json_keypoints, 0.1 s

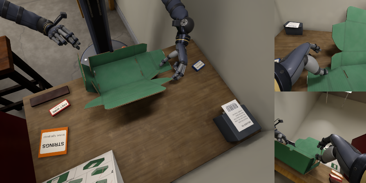R 353 -165 122, 79 48 -38, 38 10 92, 23, tips 15 28 124, 24 65 126, 6 65 125, -10 40 66, -21 39 60. L 578 187 44, 16 -73 -67, -99 -12 -11, 78, tips 15 -1 125, 23 -94 126, 6 -94 126, -10 -40 66, -21 -39 60. Base. Camera 844 -111 631, -35 19 -92, 39 92 5
{"right": {"points": [258.0, -222.3, 167.7, 344.8, -167.3, 102.3, 361.1, -162.9, 141.4], "thumb": [15.0, 27.5, 124.4], "index": [23.6, 65.2, 125.7], "middle": [6.4, 64.9, 125.3], "ring": [-10.0, 40.1, 65.7], "little": [-21.3, 39.1, 59.6]}, "left": {"points": [558.5, 274.1, 124.2, 530.0, 181.1, 38.6, 626.5, 193.0, 49.4], "thumb": [14.9, -0.9, 124.7], "index": [23.2, -93.6, 125.6], "middle": [6.3, -94.1, 125.5], "ring": [-9.8, -40.4, 65.7], "little": [-21.1, -39.1, 59.7]}, "base": [0.0, 0.0, 0.000]}

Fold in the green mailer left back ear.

{"right": {"points": [278.8, -176.3, 191.1, 362.1, -131.0, 114.9, 382.1, -127.5, 149.2], "thumb": [15.0, 29.9, 123.9], "index": [23.6, 64.6, 125.7], "middle": [6.4, 63.6, 124.8], "ring": [-10.1, 40.9, 65.2], "little": [-21.0, 39.1, 59.7]}, "left": {"points": [569.6, 273.0, 124.9, 542.0, 180.4, 38.0, 640.3, 193.2, 50.4], "thumb": [15.0, 1.0, 124.6], "index": [23.3, -94.0, 126.0], "middle": [6.5, -94.7, 125.5], "ring": [-9.8, -40.5, 66.1], "little": [-20.5, -38.6, 59.6]}}
